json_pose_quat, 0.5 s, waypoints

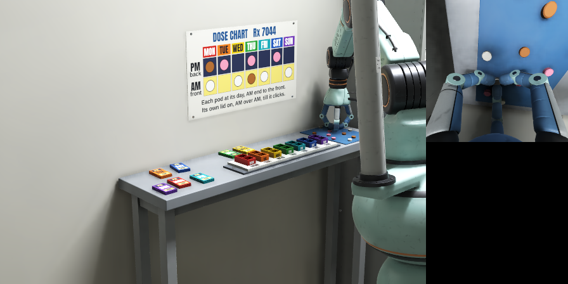R 496 -371 855, 0 0 -100, 33 94 0, 9, tips 0 -12 133, 11 7 134, -11 6 133. Base. Camera -861 1261 1416, 75 -60 -28, -63 -78 -2
{"arm": {"position": [0.496, -0.371, 0.855], "rotation": [0.003, 0.168, 0.986, -0.002], "gripper": 0.009, "thumb": [0.000, -0.012, 0.133], "index": [0.011, 0.007, 0.134], "middle": [-0.011, 0.006, 0.133]}, "base": [0.000, 0.000, 0.000]}

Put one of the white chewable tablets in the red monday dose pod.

{"arm": {"position": [0.496, -0.369, 0.872], "rotation": [0.004, 0.169, 0.986, -0.002], "gripper": 0.000, "thumb": [0.000, -0.010, 0.131], "index": [0.007, 0.004, 0.130], "middle": [-0.006, 0.004, 0.130]}}
